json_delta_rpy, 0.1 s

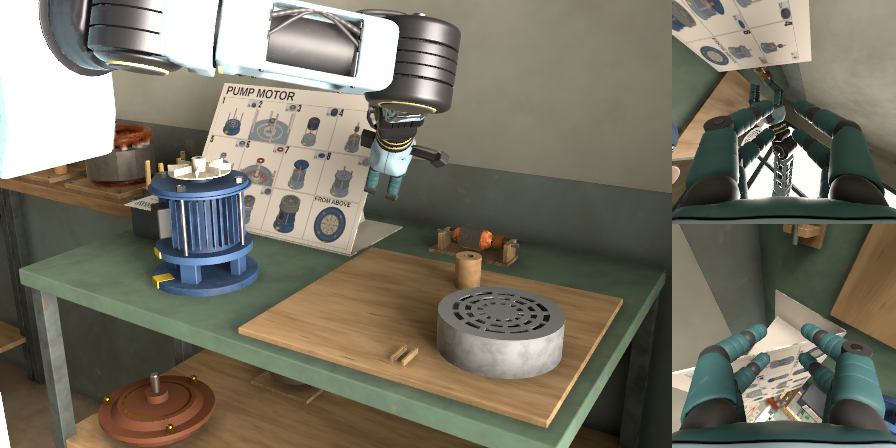R 638 -203 142, 60 40 -70, -74 -6 -67, 34, tips 18 -25 131, 19 26 131, -19 25 131, -19 -25 131. L 570 -17 344, 46 -69 -56, 54 -28 79, 20, tips 19 18 131, 19 -18 131, -19 -18 131, -19 18 131. Base. Camera -441 -784 472, 80 51 -32, 54 -84 -1

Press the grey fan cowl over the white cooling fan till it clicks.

{"left": {"position": {"x": 9.1, "y": 6.6, "z": -14.0}, "rotation": {"roll": 0.9, "pitch": 1.5, "yaw": 4.3}}}
